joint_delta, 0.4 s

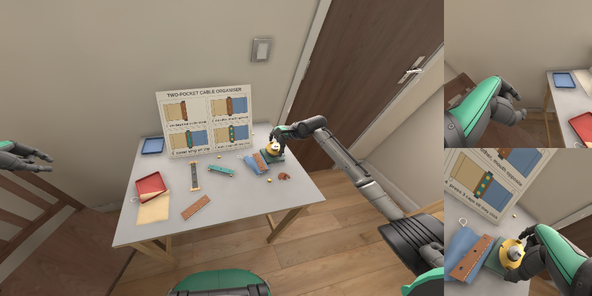R joints 35 39 -23 91 38 -65 12, 598 -281 72, 2 1 -100, 99 14 2, 56, tips 15 -1 125, 15 95 126, 7 44 73, -10 40 64, -22 40 59. L joints -19 51 45 114 65 -67 33, 438 486 200, 25 -37 -89, -86 -50 -3, 11, tips 15 -28 125, 15 -65 126, 7 -44 74, -10 -40 66, -21 -39 59. Torso joints 249. Base. Camera 137 -5 544, 70 -5 -71, -6 -100 1

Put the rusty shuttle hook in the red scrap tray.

R515508507518511469504501t500499500i500501500m499500501r500501502l501499501 L500500500500500500500499t500500500i500500500m500500499r500500500l500500500 B500500500
